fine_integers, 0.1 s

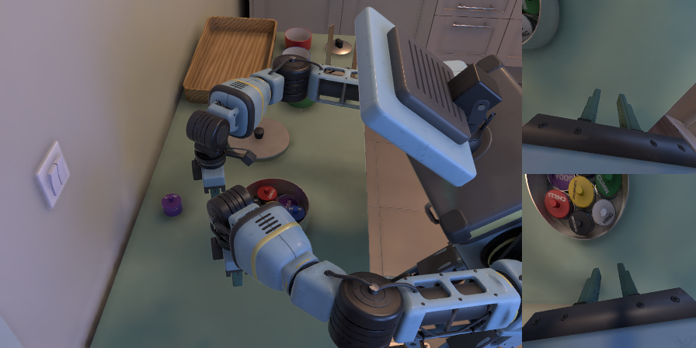R 594 -173 131, -1 1 -100, 1 100 1, 30. L 570 38 120, 0 -1 -100, 0 100 -1, 30. Base. Camera 606 663 1049, -10 -69 -71, -99 15 -1
59400,-17301,13141,-143,-31342,-133,3032,56987,3829,11973,39,-31379,93,3028,0,0,0

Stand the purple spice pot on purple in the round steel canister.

59297,-17405,13196,-149,-31375,-152,3031,56872,3727,12031,31,-31384,61,3028,1004,654,631
